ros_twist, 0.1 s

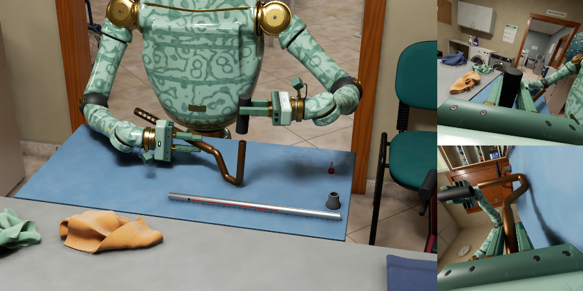R 427 57 878, -11 99 -9, 3 -8 -100, 24. L 509 202 1041, 17 -99 3, -99 -16 3, 30. Base. Camera 2078 419 1780, -87 -16 -47, -17 98 -1

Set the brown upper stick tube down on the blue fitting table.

right_twist: {linear: {x: 0.000, y: 0.000, z: -0.010}, angular: {x: 0.00, y: 0.00, z: 0.00}}
right_gripper: {position: 0.000}
left_twist: {linear: {x: 0.022, y: 0.009, z: -0.048}, angular: {x: 0.04, y: -0.07, z: 0.00}}
left_gripper: {position: 0.020}
cmd_vel: {linear: {x: 0.000, y: 0.000}, angular: {z: 0.00}}
